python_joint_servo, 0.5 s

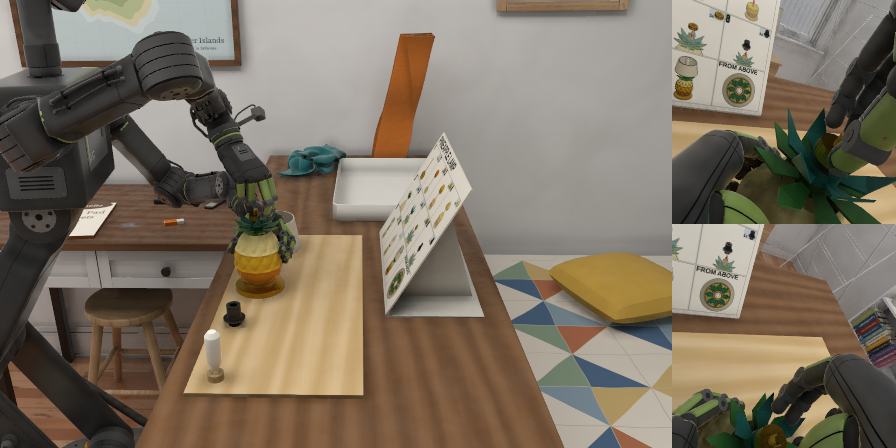R joints 117 24 -117 119 -98 93 -38, 428 -107 185, 0 1 -100, 62 -78 -1, 33, tips 16 24 124, 23 73 125, 6 72 125, -10 40 63, -21 39 57. L joints 30 18 -52 104 46 -41 60, 428 -106 95, -22 -86 -47, -97 25 0, 92, tips 15 9 124, 21 -96 125, 5 -99 126, -12 -99 121, -28 -93 107. Torso joints 465. Base. Camera 458 -1341 650, 10 92 -38, 99 -11 -1
right.servo_j([2.049, 0.421, -2.039, 2.076, -1.710, 1.617, -0.665])
right.gripper.move(0.033)
right.move_thumb(0.016, 0.024, 0.124)
right.move_index(0.023, 0.073, 0.125)
right.move_middle(0.006, 0.072, 0.125)
right.move_ring(-0.010, 0.040, 0.063)
right.move_little(-0.021, 0.039, 0.057)
left.servo_j([0.520, 0.311, -0.901, 1.809, 0.805, -0.709, 1.055])
left.gripper.move(0.092)
left.move_thumb(0.015, 0.009, 0.124)
left.move_index(0.021, -0.096, 0.125)
left.move_middle(0.005, -0.099, 0.126)
left.move_ring(-0.012, -0.099, 0.121)
left.move_little(-0.028, -0.093, 0.107)
torso.move(0.465)
base.move(0.000, 0.000, 0.000)

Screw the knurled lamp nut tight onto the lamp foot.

right.servo_j([2.069, 0.822, -2.102, 2.280, -2.089, 1.015, -1.713])
right.gripper.move(0.038)
right.move_thumb(0.015, 0.020, 0.124)
right.move_index(0.023, 0.072, 0.125)
right.move_middle(0.006, 0.073, 0.126)
right.move_ring(-0.010, 0.040, 0.065)
right.move_little(-0.021, 0.039, 0.059)
left.servo_j([0.520, 0.313, -0.901, 1.808, 0.809, -0.710, 1.054])
left.gripper.move(0.077)
left.move_thumb(0.014, -0.019, 0.127)
left.move_index(0.019, -0.076, 0.126)
left.move_middle(0.005, -0.088, 0.126)
left.move_ring(-0.011, -0.092, 0.122)
left.move_little(-0.028, -0.093, 0.108)
base.move(0.000, 0.000, 0.001)
